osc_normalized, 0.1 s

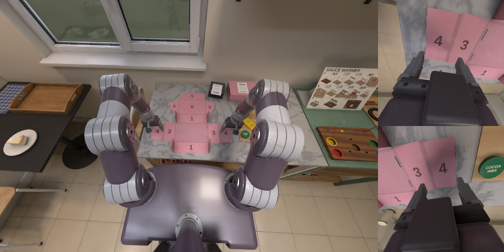R 437 -245 77, -1 10 -100, 0 -100 -10, 78. L 434 235 77, -2 -9 -100, 1 -100 9, 80. Base. Camera 10 2 857, 50 1 -86, 3 -100 0

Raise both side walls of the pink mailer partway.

[0.024, -0.022, -0.087, -0.010, 0.002, 0.000, -0.65, 0.021, 0.023, -0.091, 0.009, -0.003, 0.000, -0.70, 0.000, 0.000, 0.000]
